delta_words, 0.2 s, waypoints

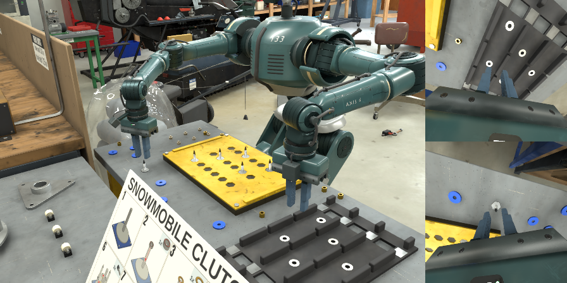R -247 522 1124, 0 100 0, -87 0 49, 25. L 166 482 742, 0 100 0, 75 0 -66, 22. Base. Camera 585, -2 40 92, 100 5 0

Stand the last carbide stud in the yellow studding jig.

R right 0 tipaway 0 L right 24 near 40 ccw 1 B500500500
